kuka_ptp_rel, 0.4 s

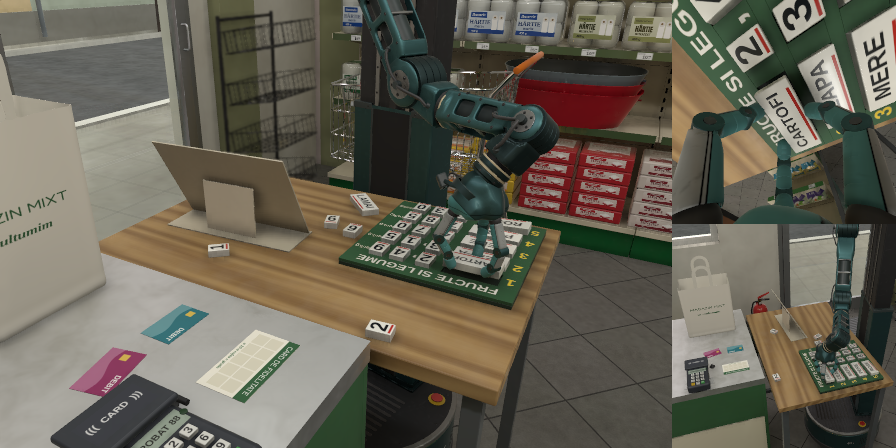R joints -77 28 62 -34 -112 -61, 229 389 44, 0 0 -100, -66 75 0, 53, tips 0 -34 152, 31 18 153, -30 17 152. Torso joints 811. Base. Camera 1018 752 500, -69 -59 -42, -65 76 0

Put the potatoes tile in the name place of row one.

PTP_REL {A1 -0.04, A2 0.18, A3 -3.18, A4 0.52, A5 2.58, A6 1.60}
GRIP(38.3)
